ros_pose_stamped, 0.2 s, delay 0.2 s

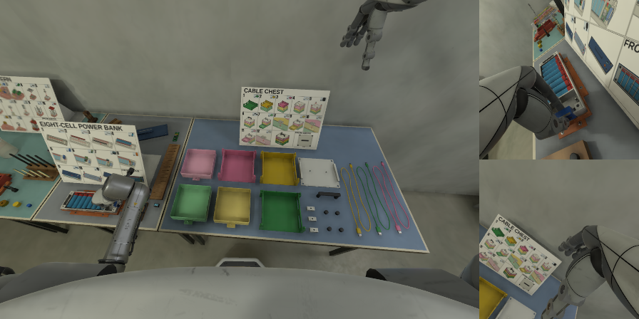R 630 -293 555, 0 0 -100, 100 0 0, 104, tips 9 -10 133, 25 112 135, 7 113 135, -11 113 131. L 411 539 34, 1 7 -100, -1 -100 -7, 3, tips 16 -36 134, 18 -63 135, 7 -49 68, -11 -47 60. Base. Camera 126 1 784, 57 1 -82, 1 -100 0
right_pose: {position: {x: 0.6298, y: -0.2932, z: 0.5545}, orientation: {x: -0.707, y: -0.707, z: 0.000, w: 0.001}}
right_gripper: {position: 0.1037}
right_thumb: {thumb_x: 0.0088, thumb_y: -0.0100, thumb_z: 0.1331}
right_index: {index_x: 0.0249, index_y: 0.1123, index_z: 0.1349}
right_middle: {middle_x: 0.0065, middle_y: 0.1127, middle_z: 0.1353}
right_ring: {ring_x: -0.0114, ring_y: 0.1131, ring_z: 0.1313}
left_pose: {position: {x: 0.4112, y: 0.5394, z: 0.0335}, orientation: {x: -0.999, y: 0.004, z: -0.003, w: 0.037}}
left_gripper: {position: 0.0033}
left_thumb: {thumb_x: 0.0163, thumb_y: -0.0364, thumb_z: 0.1337}
left_index: {index_x: 0.0180, index_y: -0.0630, index_z: 0.1354}
left_middle: {middle_x: 0.0071, middle_y: -0.0488, middle_z: 0.0677}
left_ring: {ring_x: -0.0112, ring_y: -0.0467, ring_z: 0.0603}
base: {forward: 0.0000, left: 0.0000, turn_left: 0.000}

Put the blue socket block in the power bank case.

right_pose: {position: {x: 0.6302, y: -0.2934, z: 0.5543}, orientation: {x: -0.707, y: -0.707, z: 0.001, w: 0.001}}
right_thumb: {thumb_x: 0.0088, thumb_y: -0.0099, thumb_z: 0.1331}
left_pose: {position: {x: 0.4120, y: 0.5405, z: 0.0284}, orientation: {x: -1.000, y: 0.004, z: -0.003, w: 0.005}}
left_gripper: {position: 0.0000}
left_thumb: {thumb_x: 0.0213, thumb_y: -0.0514, thumb_z: 0.1287}
left_index: {index_x: 0.0201, index_y: -0.0481, index_z: 0.1291}
left_middle: {middle_x: 0.0070, middle_y: -0.0483, middle_z: 0.0681}
left_ring: {ring_x: -0.0112, ring_y: -0.0467, ring_z: 0.0604}
base: {forward: -0.0002, left: 0.0000, turn_left: 0.000}
